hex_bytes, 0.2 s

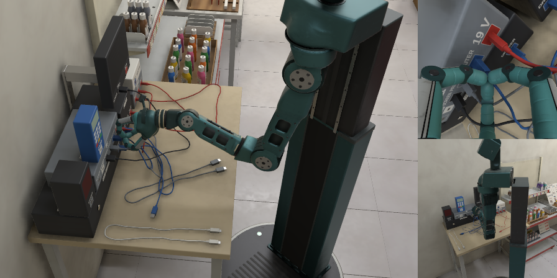R -268 1099 1152, -74 67 7, 67 74 -6, 3, tips 0 -10 135, 9 5 137, -9 5 137. Base. Camera 1220, 1 69 72, 100 -1 0

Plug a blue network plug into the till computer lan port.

800800800800800800D9A8007E480683C8228067BF821808800800800
